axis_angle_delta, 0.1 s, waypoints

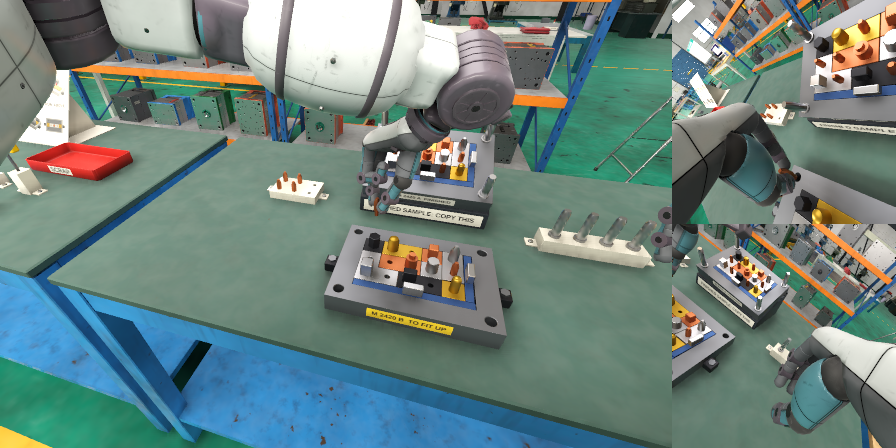R 624 -301 172, 0 0 -100, 98 18 0, 23, tips 21 37 153, 33 79 155, 9 80 155. L 737 87 115, -15 13 -98, -64 -77 0, 0, tips 22 -43 153, 25 -71 154, 9 -56 79. Base. Camera 261 25 425, 76 23 -61, 29 -96 0

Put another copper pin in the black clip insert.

right position: 0.0 0.0 0.1; rotation: 0.50 -0.43 -0.75 0.4; gripper: 2.3; thumb: -0.1 -0.1 0.0; middle: 0.0 0.0 0.0
left position: -3.7 -4.0 0.0; rotation: -0.57 0.79 0.23 0.8; gripper: 0.1; thumb: 0.1 -0.5 -0.1; index: 0.1 0.6 -0.2; middle: 0.0 0.1 0.1
base: 0.0 0.0 0.0
